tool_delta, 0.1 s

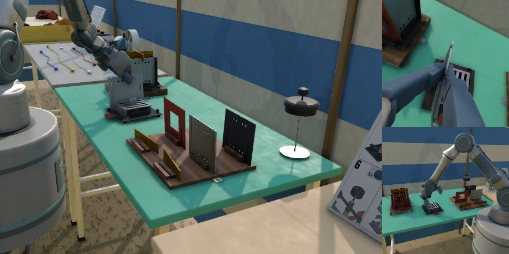R -233 396 1487, 57 75 34, 57 -6 -82, 2. Camera 1369, 1 37 93, 100 -3 0

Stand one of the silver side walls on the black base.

R498500501500500500498
